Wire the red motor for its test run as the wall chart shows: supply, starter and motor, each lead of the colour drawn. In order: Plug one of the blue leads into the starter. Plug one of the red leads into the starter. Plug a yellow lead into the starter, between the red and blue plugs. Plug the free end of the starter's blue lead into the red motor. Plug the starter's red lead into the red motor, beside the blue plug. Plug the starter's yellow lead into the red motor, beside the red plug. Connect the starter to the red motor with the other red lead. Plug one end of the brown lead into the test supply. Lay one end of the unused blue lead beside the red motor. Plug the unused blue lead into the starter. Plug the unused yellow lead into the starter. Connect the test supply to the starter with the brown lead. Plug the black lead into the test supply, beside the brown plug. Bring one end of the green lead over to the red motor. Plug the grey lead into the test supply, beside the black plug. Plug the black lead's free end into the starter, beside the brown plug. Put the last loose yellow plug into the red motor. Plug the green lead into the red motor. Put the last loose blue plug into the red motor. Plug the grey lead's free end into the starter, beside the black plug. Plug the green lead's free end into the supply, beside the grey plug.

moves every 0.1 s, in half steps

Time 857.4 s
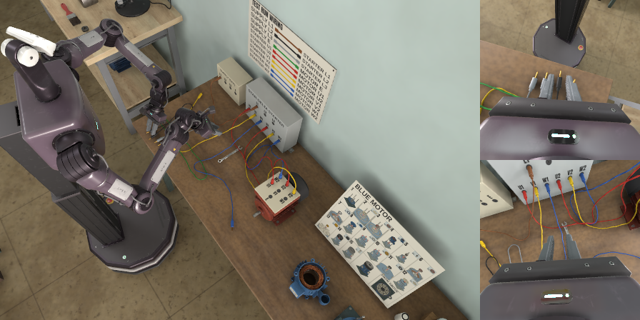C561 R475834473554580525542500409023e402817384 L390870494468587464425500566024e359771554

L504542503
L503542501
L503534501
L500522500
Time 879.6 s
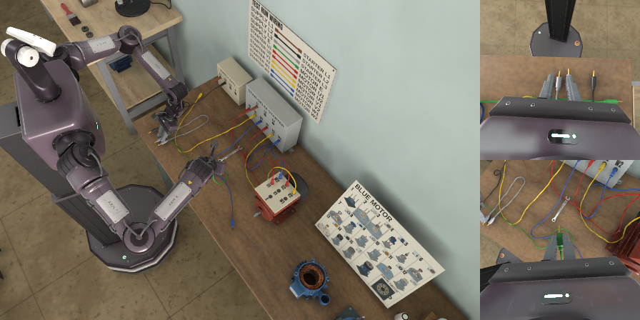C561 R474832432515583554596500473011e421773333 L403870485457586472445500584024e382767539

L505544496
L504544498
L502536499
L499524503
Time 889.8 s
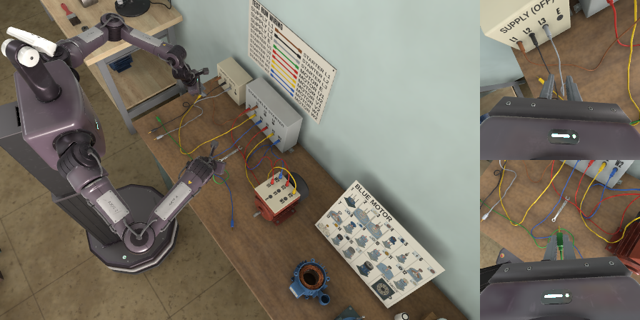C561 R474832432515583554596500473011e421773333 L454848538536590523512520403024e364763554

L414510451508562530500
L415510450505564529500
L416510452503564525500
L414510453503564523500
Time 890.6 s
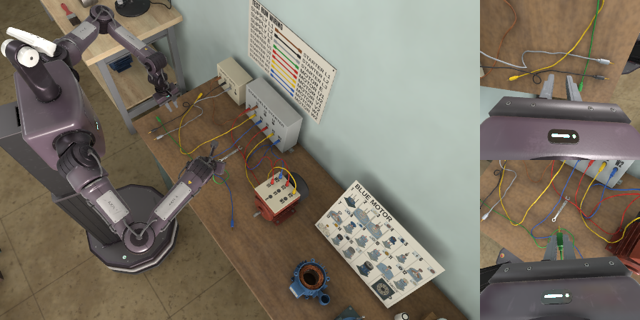C561 R474832432515583554596500473011e421773333 L416852516513599501417511446024e354758559

L433504464493564517500
L441504471491564518500
L451502477489564519500
L460500482486564518500
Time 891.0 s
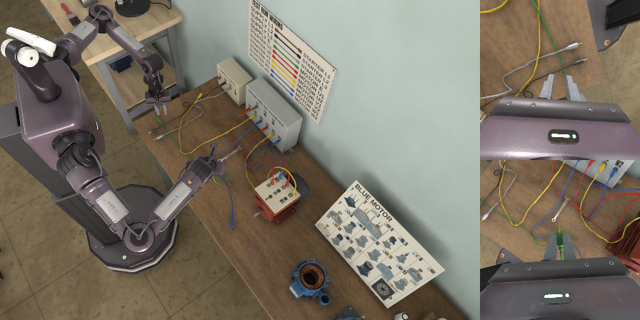C561 R474832432515583554596500473011e421773333 L404853510497600491400496492024e353758560

L463500483482562518500e522490494
L462502485479562517500e523492493
L463508485478562513500
L463516483475560512500e528498489
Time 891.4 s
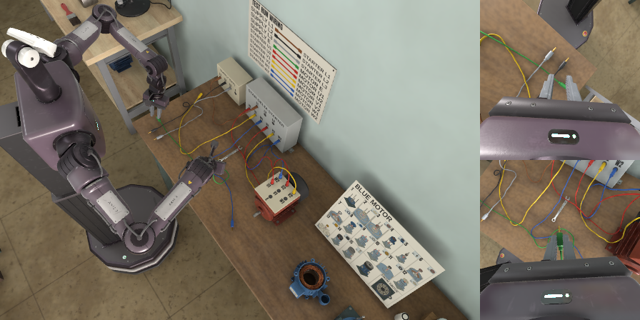C561 R474832432515583554596500473011e421773333 L396855506478596481409487540024e357757559

L463528485472558511500e537496484
L467538487470556508500
L470544488472550507500
L475540490474540506500
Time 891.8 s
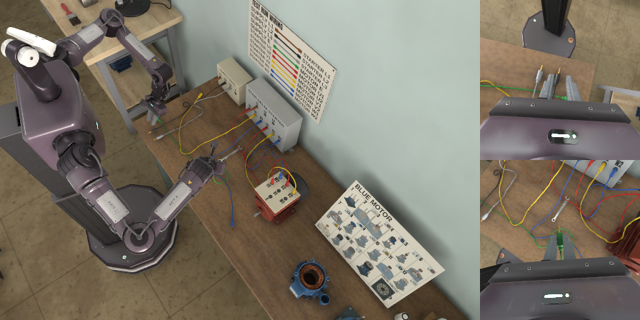C561 R474833432515583554596500473011e421773333 L390863503462588473434494575024e364759555

L481530494481528503500
L487518495488518499500
L492508497494508501500
L497502499498502501500
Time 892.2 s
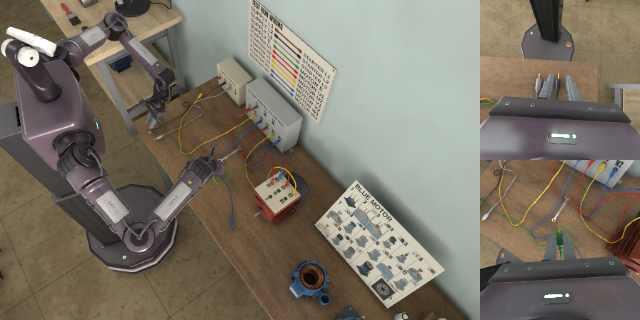C561 R474832432515583554596500473011e421773333 L387867502457585470443500582024e366762553

hold
hold
L504516503
L506534504
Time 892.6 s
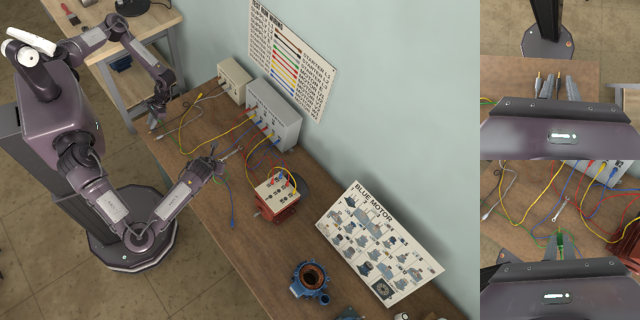C561 R474832432515583554596500473011e421773333 L388869503457586471443500582024e367763552

L506544504501500497500
L506546504
L504536503
L501524502
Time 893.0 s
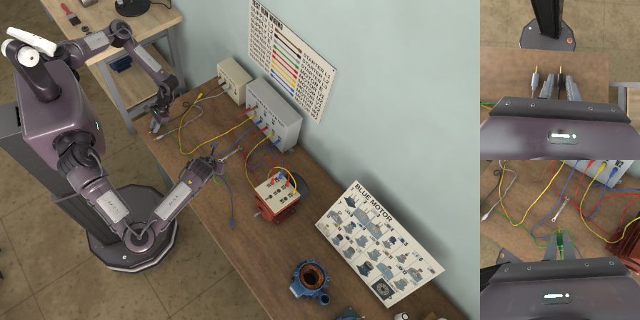C561 R474832432515583554596500473011e421773333 L390879503458586471443500582024e370768549

L498512501
hold
hold
L498498501500500500477
hold
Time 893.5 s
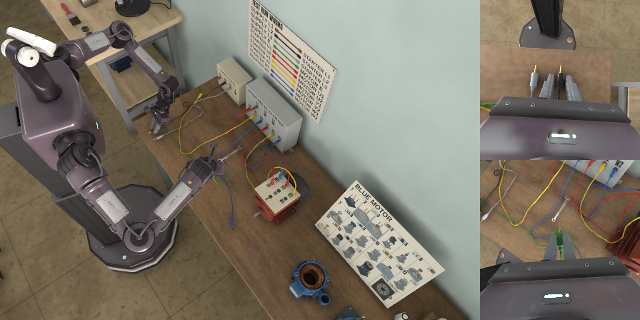C561 R474832432515583554596500473011e421773333 L390880503458586471443500582024e370769549

hold
hold
hold
hold
L497498499
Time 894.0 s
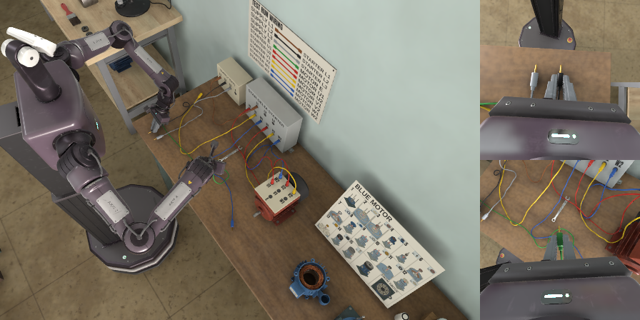C561 R474832432515583554596500473011e421773333 L390880503458586471443500582011e370769549

L497492499
L497484499
L498474501502498499500
L499464503506494499500
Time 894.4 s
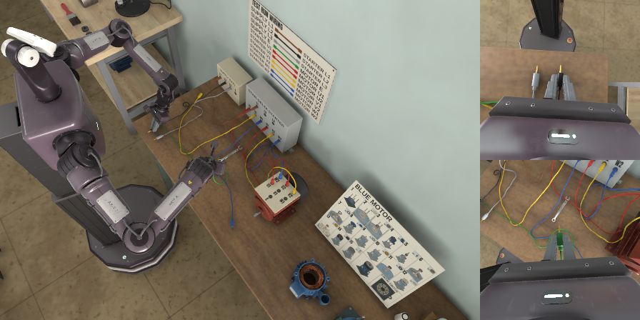C561 R474832432515583554596500473011e421773333 L390876503459586471443500582011e369767550

L505456506512486497500
L512452512517478494500e477466520
L520450519523468489500e473466522
L529452523529458486500e470468521
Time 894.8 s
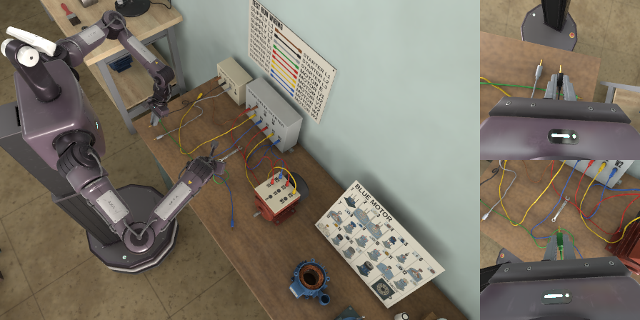C561 R474832432515583554596500473011e421772333 L393866506468592477429493570011e364760555

L533454526531450482500
L537454526530446479500
L538452528527446478500
L539452530524446477500
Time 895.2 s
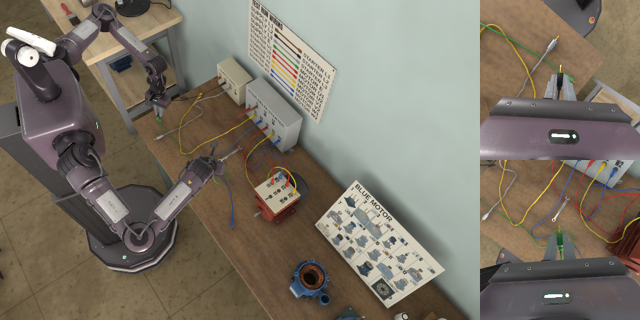C561 R474832432515583554596500473011e421773333 L402856512490599490407494535011e356755559

L539452530522444472500
L536454529519444471500
L536454529515442471500
L537456531510442471500e487484504
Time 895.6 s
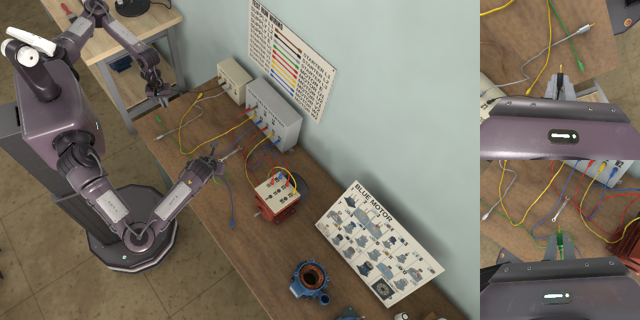C561 R474832432515583554596500473011e421773333 L411845519513599505401513492011e350752561

L539462530506442472500
L539466530501440475500
L539472530497440477500
L537476531497440475500
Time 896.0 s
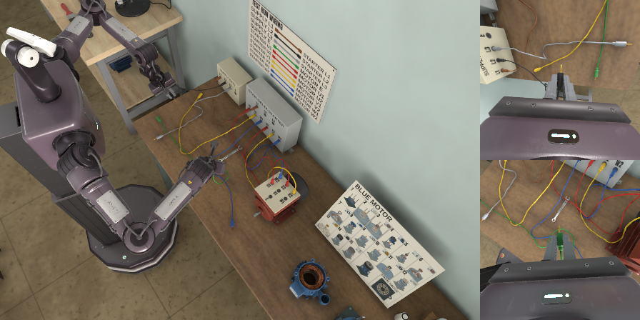C561 R474832432515583554596500473011e421773333 L420838526527595516419532450011e348750562

L536476529494440474500
L536476529492440475500
L536476529491442473500e512498497
L536476529490446471500e508494498
